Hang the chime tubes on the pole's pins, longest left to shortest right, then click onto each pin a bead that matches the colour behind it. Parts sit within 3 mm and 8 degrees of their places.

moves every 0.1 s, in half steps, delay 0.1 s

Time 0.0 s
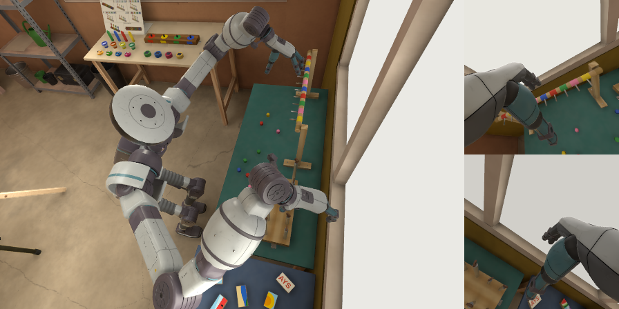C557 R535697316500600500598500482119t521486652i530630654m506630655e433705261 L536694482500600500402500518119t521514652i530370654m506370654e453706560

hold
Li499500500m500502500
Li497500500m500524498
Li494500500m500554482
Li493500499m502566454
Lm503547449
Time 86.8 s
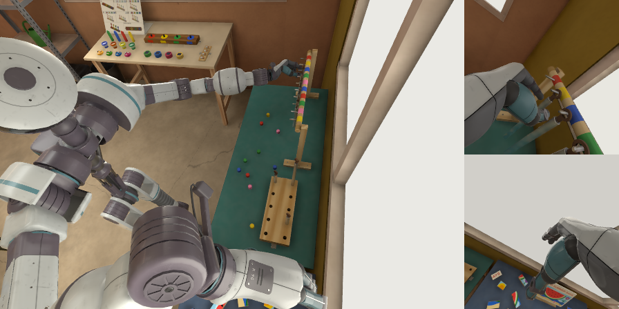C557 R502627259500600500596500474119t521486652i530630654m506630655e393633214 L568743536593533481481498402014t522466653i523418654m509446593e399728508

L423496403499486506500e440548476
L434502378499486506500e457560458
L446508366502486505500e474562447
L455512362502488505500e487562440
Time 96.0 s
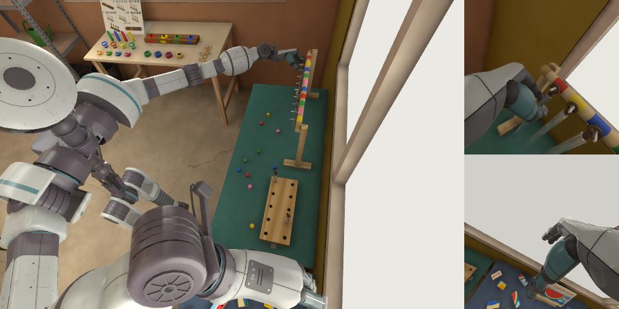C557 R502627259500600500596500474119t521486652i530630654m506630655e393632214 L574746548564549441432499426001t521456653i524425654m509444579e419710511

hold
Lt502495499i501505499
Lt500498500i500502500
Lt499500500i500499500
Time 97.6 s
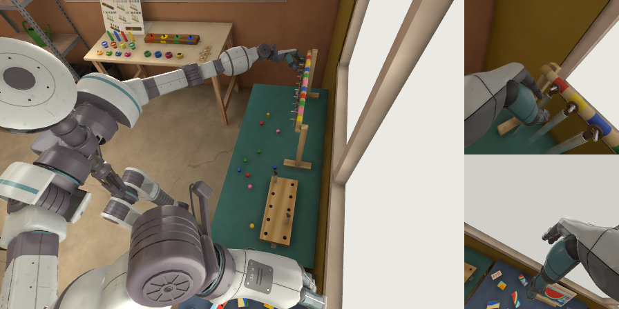C557 R502627259500600500596500474119t521486652i530630654m506630655e393632214 L573746548564549441432499426015t521467653i523416655m509447590e419710511

Lm499499502
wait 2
L496498503
L483488514500502500500
L466478520
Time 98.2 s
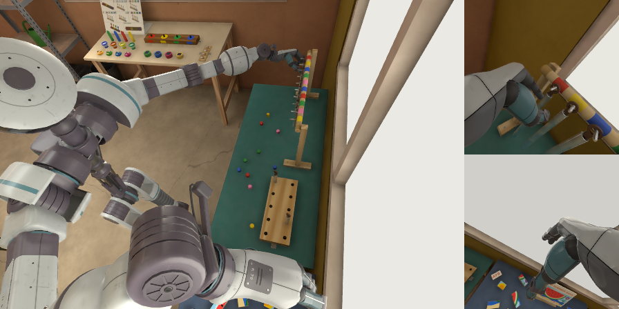C557 R502627259500600500596500474119t521486652i530630654m506630655e393632214 L573746548564549441432499426016t522467653i523416655m508446592e419710511

L447480501500506500500e442508528
L436488472500512500500e425530521
L429496450500516500500e421544512
L427506424500520500500
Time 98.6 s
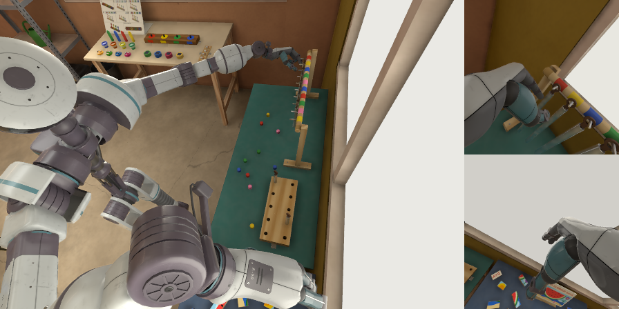C557 R502627259500600500596500474119t521486652i530630654m506630655e393632214 L564742548561549438430499429016t522467653i523416655m508446592e408711516

L430516398498522499500
L433522384498522499500
L436528379498522499500e428536498
L442524377498524499500e439530494
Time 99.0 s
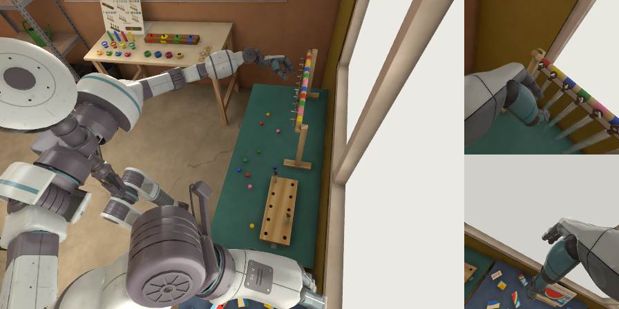C557 R502627259500600500596500474119t521486652i530630654m506630655e393633214 L550745529553550431421499439016t522468653i523416655m508446592e391719517

L446526373498524499500
L452522371498524499500
L454524370499524502500
L460518369499524502500e475518491
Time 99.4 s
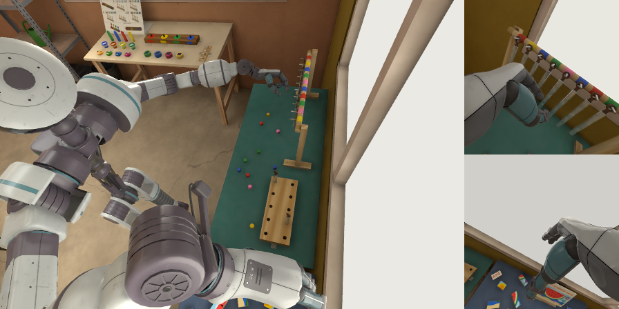C557 R502627259500600500596500474119t521486652i530630654m506630655e393632214 L539750504543549424413500451016t522468653i523416655m508446592e379725516

L462516368498524499500e482516490
L466516365498524499500
L469514365498524499500
L473512362499524502500
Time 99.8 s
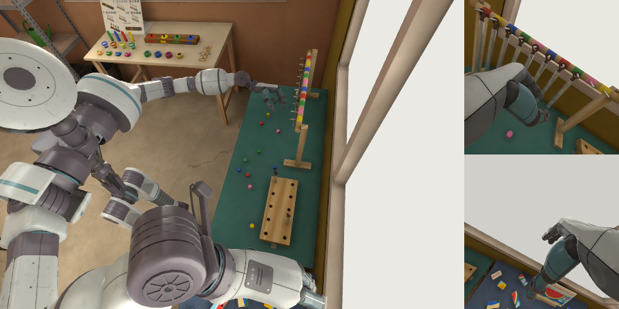C557 R502627259500600500596500474119t521486652i530630654m506630655e393632214 L531753478531549419406500465016t522468653i523416655m508446592e375728514

L477512362500524500500
L481510362500524500500
L484514362500524500500
L490516363500524500500
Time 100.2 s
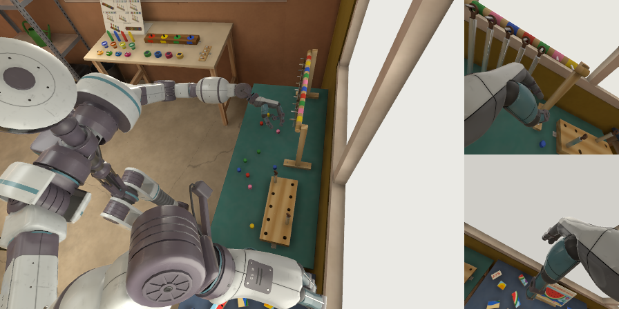C557 R502627259500600500596500474119t521486652i530630654m506630655e393632214 L525755450517550415402500480016t522468653i523416655m508446592e378731511

L495520363498524499500e550526466
L501524364500524500500
L507526362500524500500
L513528364500524500500
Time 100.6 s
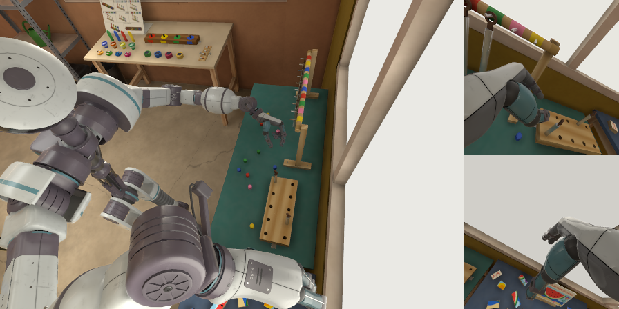C557 R502627259500600500596500474119t521486652i530630654m506630655e393632214 L523759422503550413400500497016t522468653i523416655m508446592e387736505

L517534364500526500500
L522536367500526500500
L529538368500526500500
L530540369500526500500
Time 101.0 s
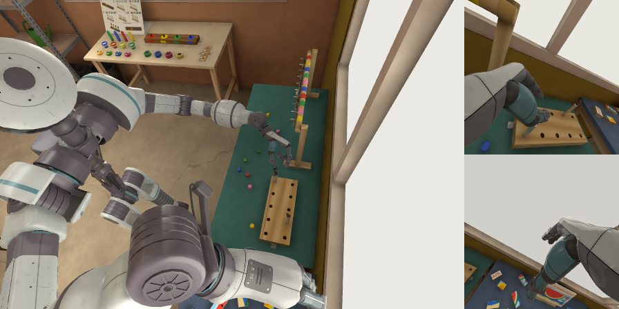C557 R502627259500600500596500474119t521486652i530630654m506630655e393632214 L527766392485549414401500517016t522468653i523416655m508446592e406746486

L529540368500526500500
L524540367501526498500
L519542369503526499500
L511540376503524499500
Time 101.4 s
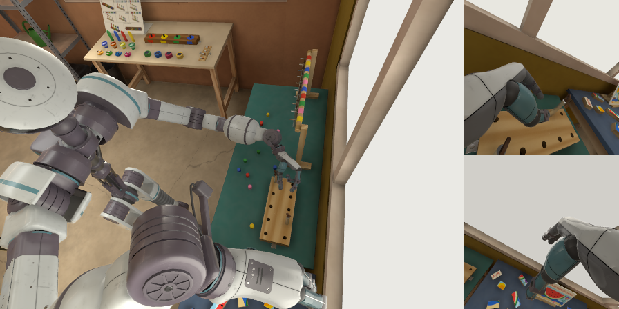C557 R502627259500600500596500474119t521486652i530630654m506630655e393632214 L531773368471549418406500533016t522468653i523416655m508446592e419749469

L504534393500522500500
L498526419500516500500
L496516448501510498500
L495508477
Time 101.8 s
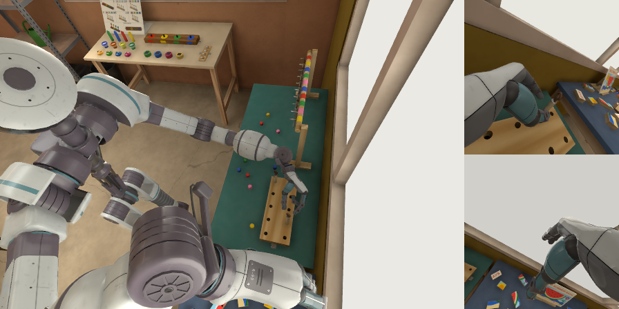C557 R502627258500600500596500474119t521486652i530630654m506630655e393633214 L533780347458549423412500548016t522468653i523416655m508446592e430750451

L498502495501502498500
L501500503500500500500
hold
hold
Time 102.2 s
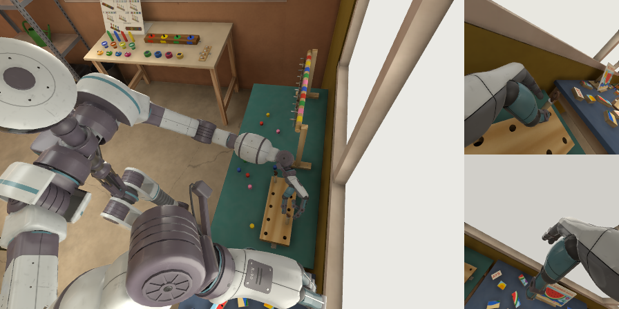C557 R502627259500600500596500474119t521486652i530630654m506630655e393632214 L532781344457550425413500550016t522468653i523416655m508446592e432750448

L497504494t500496500i500504500
L492508485
L490514481t499496500i500504500
L490514481t499496500i500505500
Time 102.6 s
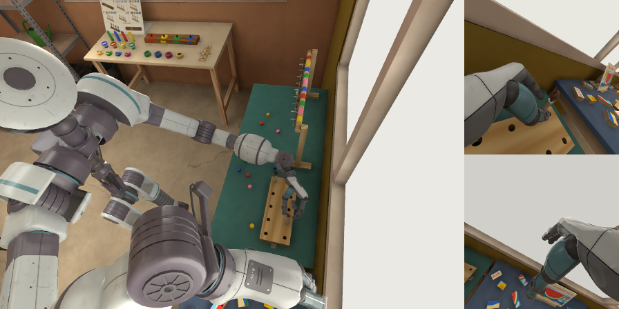C557 R502627259500600500596500474119t521486652i530630654m506630655e393632214 L531782342457550425413500550012t522465653i523419655m508446592e431751448

L493510487
Lt500496500i500505500
Lt500496500i500505500
Lt500496500i500505500
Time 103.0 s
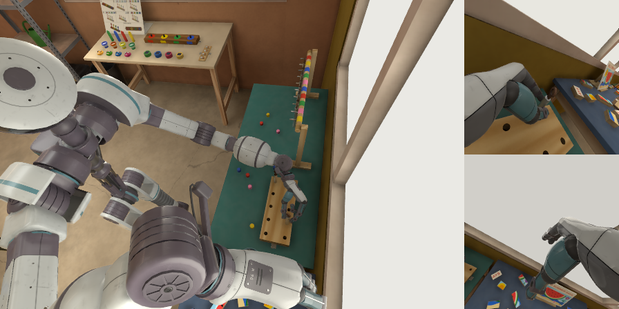C557 R502627259500600500596500474119t521486652i530630654m506630655e393633214 L530784340457550425413500550005t521461653i524424655m508446593e430752446

Lt500501500i500501500
Lt501497499i501504499
L500486500t501493498i501507498m501500497
L500466500t501490497i501509497m501501496
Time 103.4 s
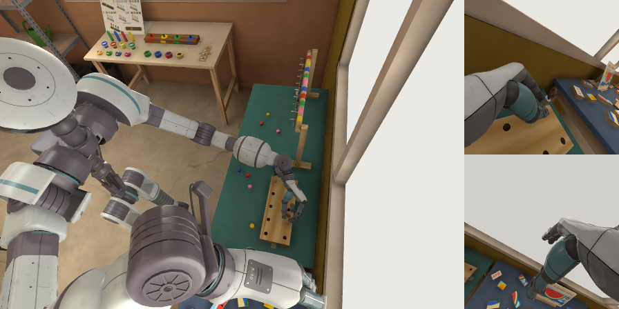C557 R502627259500600500596500474119t521486652i530630654m506630655e393633214 L530784340457550425413500550003t521460653i524426655m508446593e430752446

L500448500m500500496
L500442500i502509497m500500496
L499450502500494500500t501491498m500500496
L498462504500484500500m500500496
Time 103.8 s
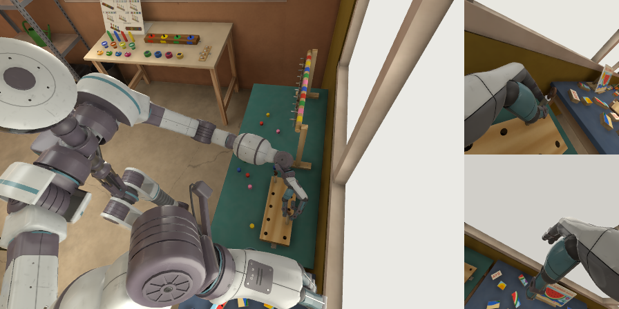C557 R502627259500600500596500474119t521486652i530630654m506630655e393632214 L530776340457550425413500549001t521458653i524427655m509446588e431750449

L496470511502472501500m500500496e468506546
L495462518500462500500e458508557
L495454534500456500500m500500496e447510560
L492454548498454499500
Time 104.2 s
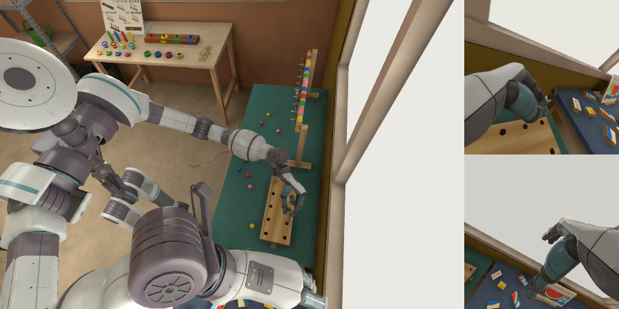C557 R502627258500600500596500474119t521486652i530630654m506630655e393633214 L530768342471551419406500534001t521458653i525427655m509446583e426751457

L495454568498452499500
L497454585498452499500m500499498
L497458601499452502500
L499464611499452502500
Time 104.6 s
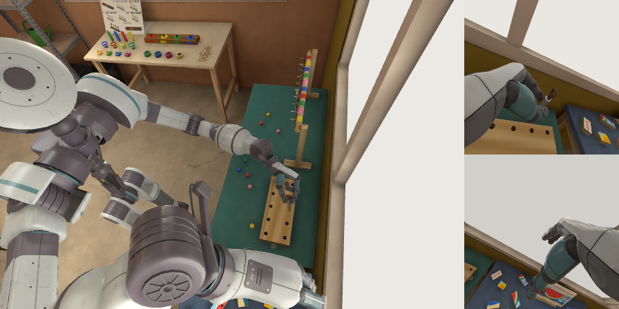C557 R502627259500600500596500474119t521486652i530630654m506630655e393633214 L530759354498550414400500502001t521458653i525427655m509446580e412755466

L498468613500452500500
L498474608500452500500
L498478604500452500500
L497482601502450501500
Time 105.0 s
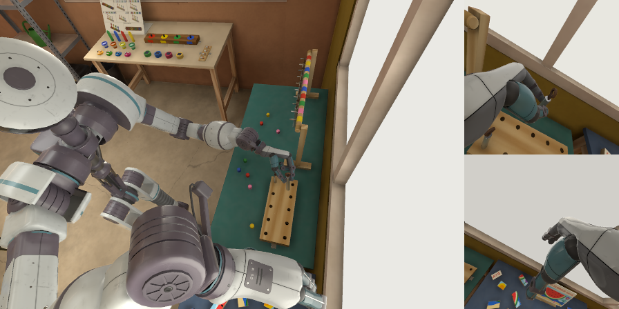C557 R502627259500600500596500474119t521486652i530630654m506630655e393633214 L531751376526550417405500470002t521458653i525427655m509445579e394762464

L497484598502450501500
L497484594502450501500
L498488592502452501500e460526423
L499488590502452501500t503491498m500499500e474516452
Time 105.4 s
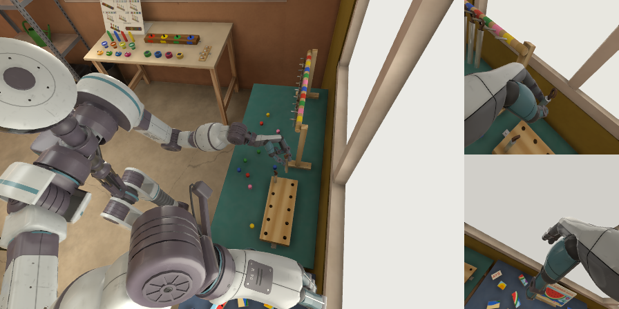C557 R502627259500600500596500474119t521486652i530630654m506630655e393633214 L531747396552550430420500440002t521458653i525427655m509445579e381770451

L500490591502450501500e488506484
L500490591500450500500e496504482
L502490592499450502500e504502489
L502492592501450503500e511502483
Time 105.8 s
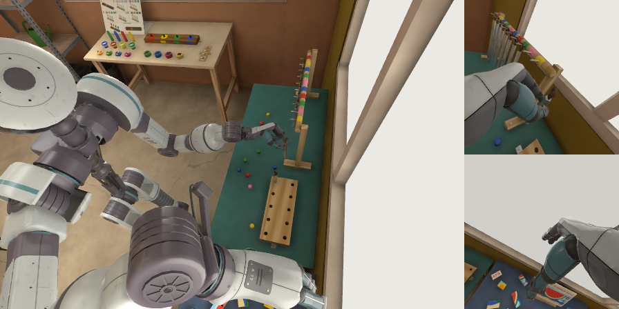C557 R502627259500600500596500474119t521486652i530630654m506630655e393633214 L531743416572549451444500417002t522458653i525427655m509444579e378772445

L504494598501450503500e521496503
L506498601501452503500e528496499
L516502600502454501500e536498483
L526506590502456501500e545500463
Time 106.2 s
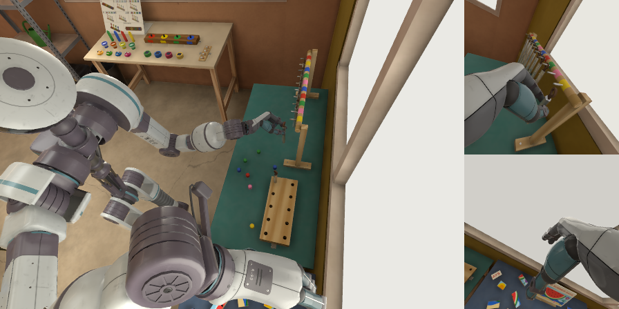C557 R502627258500600500596500474119t521486652i530630654m506630655e393632214 L532741436584549477473499404002t522458653i525427655m509444579e381771445

L532512567501464503500e550496479
L534510546501474503500e549492493
L526510523501486503500e533494498
L511506508e516496495
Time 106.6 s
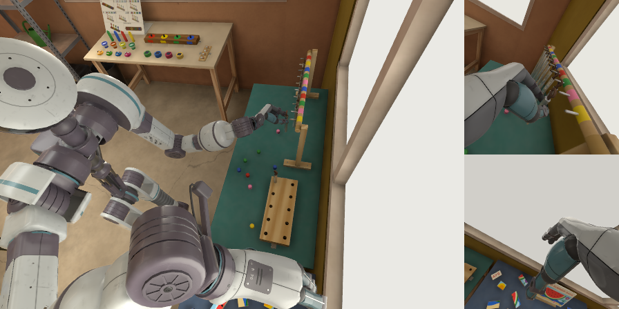C557 R502627258500600500596500474119t521486652i530630654m506630655e393633214 L538742452587550498497500400002t522458653i525427655m509444579e389770442

hold
L498502499500498500500
hold
hold
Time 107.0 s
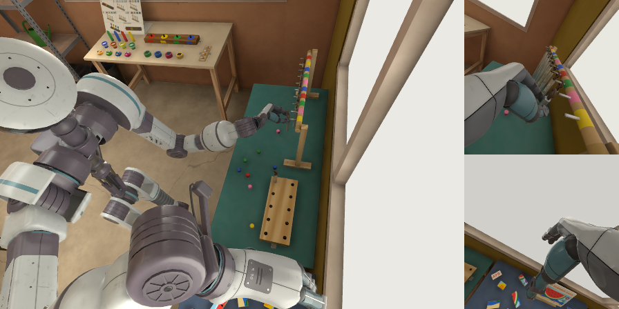C557 R502627259500600500596500474119t521486652i530630654m506630655e393632214 L539743453587550500500500400002t522458653i525427655m509444579e391770441

L509498496497500501500
L520494493
L528494490497500501500
L531500489
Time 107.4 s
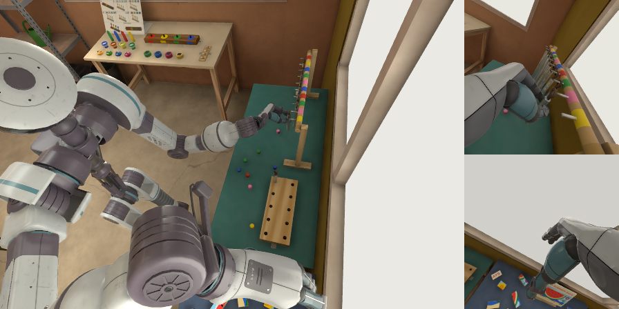C557 R502627259500600500596500474119t521486652i530630654m506630655e393632214 L541742452587550500500499400002t522458653i525427655m509444579e393770440

L530502491
L525500491e524494497
L516502495
L505504498
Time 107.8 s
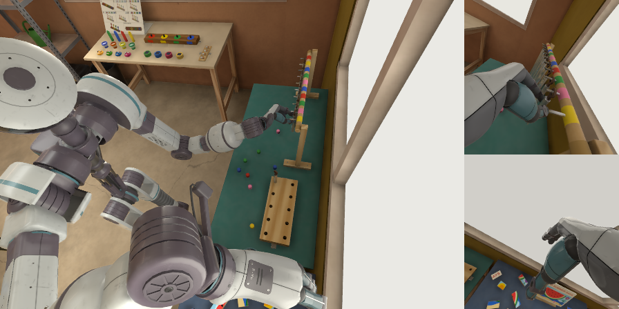C557 R502627259500600500596500474119t521486652i530630654m506630655e393633214 L547742451586550500501498400002t522458653i525427655m509444579e399769438

Lt501490497
hold
hold
L500502500
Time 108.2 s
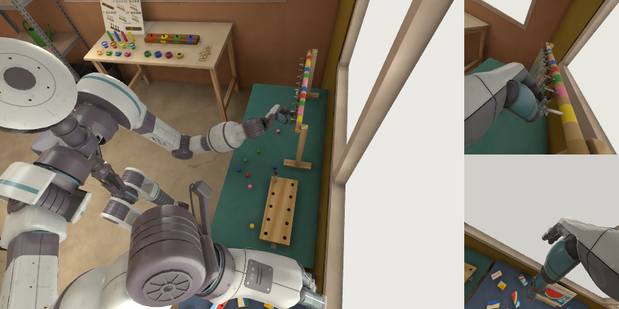C557 R502627259500600500596500474119t521486652i530630654m506630655e393633214 L547743450587550500500498400002t522458653i525427655m509444579e399768438

hold
Lt500495499i500504499
L500502500t499500500i500501500
Lt500501500i500499500
hold
Lt500501500i500499500
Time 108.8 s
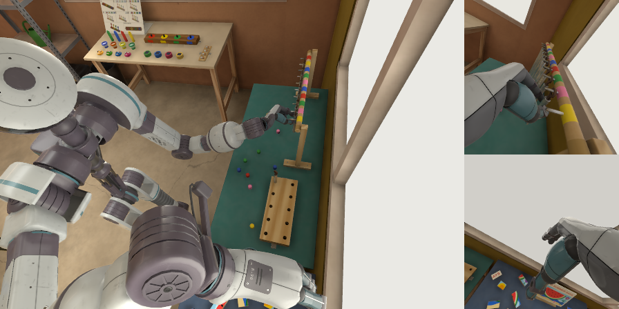C557 R502627259500600500596500474119t521486652i530630654m506630655e393633214 L547743450587550500500498400004t522460653i525426655m509444579e399768438

Li500499500
Lt500505500i499495500m500500501
Lt500508500i499491500m500499504
L493496501i499492500m500503506
L481490501i499496500m500502509
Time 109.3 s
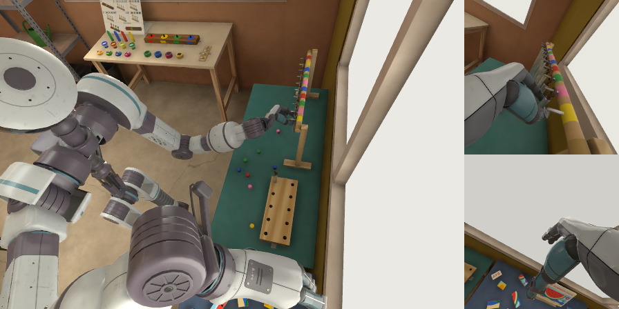C557 R502627259500600500596500474119t521486652i530630654m506630655e393633214 L548743450586550500500498400012t522464653i524421655m509444580e399768438

L474486502500510500500t499501500m500501509
L476486503502522501500m500499507
L478486506504536502500m500500503e457492588
L474486506504548502500m500500502e445480622
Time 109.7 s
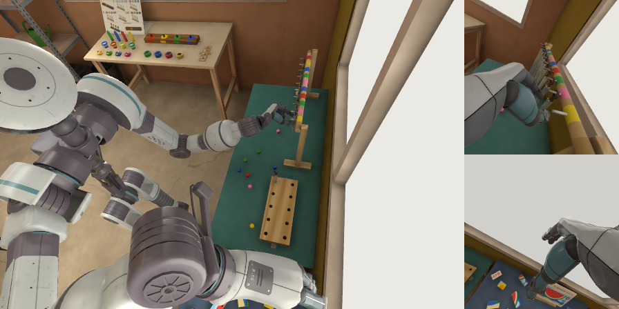C557 R502627258500600500596500474119t521486652i530630654m506630655e393633214 L543741450586551494494499400017t521468653i523416655m509446591e395769442

L467484502505558503500e437466645
L461484497505560503500e437452654
L457484490505562503500e441436659
L458488482504562502500e445420659
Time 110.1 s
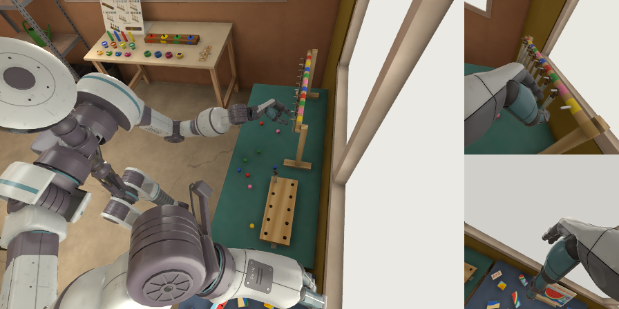C557 R502627259500600500596500474119t521486652i530630654m506630655e393632214 L537739449578553467460502409016t521468653i523416655m509446593e383763468

L462496473504562502500e458406652
L469508460504562502500e477394642
L479526446505562503500e504388627
L493544430505562503500e535382612
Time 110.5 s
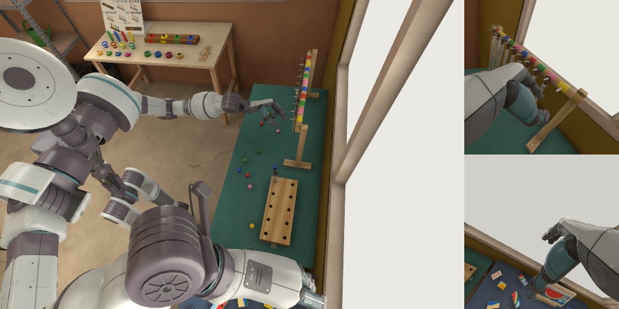C557 R502627259500600500596500474119t521486652i530630654m506630655e393633214 L528738442557556440426504433016t521468653i523416655m509446593e375746497

L503560420504560505500
L507574415503558504500
L509580421503554504500e595408543
L506580430504548502500e592432518
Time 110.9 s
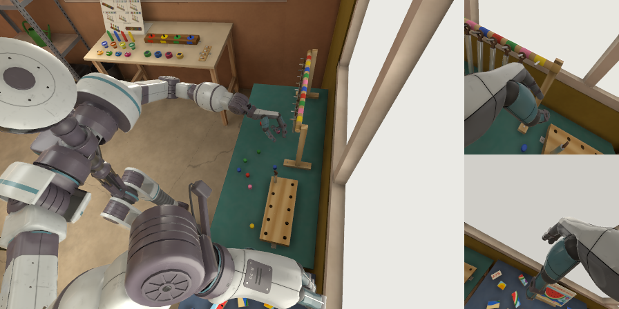C557 R502627259500600500596500474119t521486652i530630654m506630655e393632214 L526749426528559425405504468016t521468653i523416655m509446593e386725515

L503576440504542502500e586452501
L499576447504540502500e572482485
L498578453504540502500e552528460
L495582451504540502500
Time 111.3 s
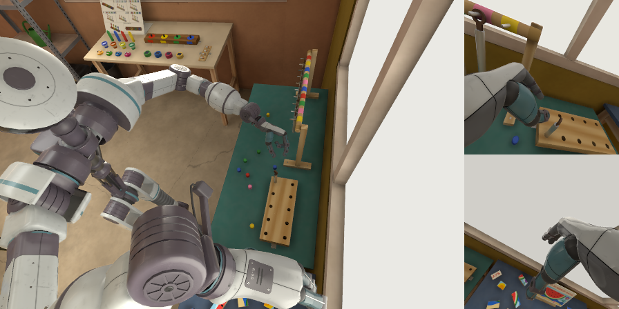C557 R502627259500600500596500474119t521486652i530630654m506630655e393632214 L526765413504562421400503498016t521468653i523416655m509446593e402715516

L495584451504540502500
L495586451504544502500
L495574459504542502500
L497550471504534502500
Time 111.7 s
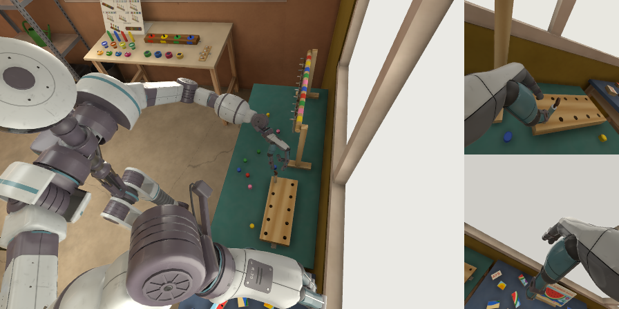C557 R502627259500600500596500474119t521486652i530630654m506630655e393632214 L524782404480563425403501526016t521468653i523416655m509446593e409730502

L498526487504520500500
L497512496503510499500
hold
L500500500500500500500
